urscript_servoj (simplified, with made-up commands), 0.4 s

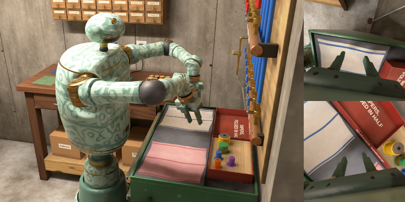R joints 109 20 -105 108 101 -76 50, 471 -7 83, 31 19 -93, 86 -48 19, 46. L joints 94 57 -92 115 -125 106 -70, 427 262 52, -1 0 -100, 100 -7 0, 56. Torso joints 362. Base. Camera 588 -1311 771, -21 89 -41, 97 23 -1
right: servoj([1.8949, 0.3538, -1.8371, 1.8833, 1.7586, -1.3306, 0.8785])
right: rq_move(148)
left: servoj([1.6436, 1.0035, -1.6064, 2.0083, -2.1885, 1.8453, -1.2233])
left: rq_move(125)
set_torso([0.362])
set_base([0.000, 0.000, 0.0000])

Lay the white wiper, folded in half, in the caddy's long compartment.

right: servoj([1.8601, 0.1454, -1.8214, 1.6881, 2.0106, -1.4449, 0.6265])
right: rq_move(132)
left: servoj([1.6318, 1.0101, -1.6003, 2.0151, -2.1966, 1.8350, -1.1823])
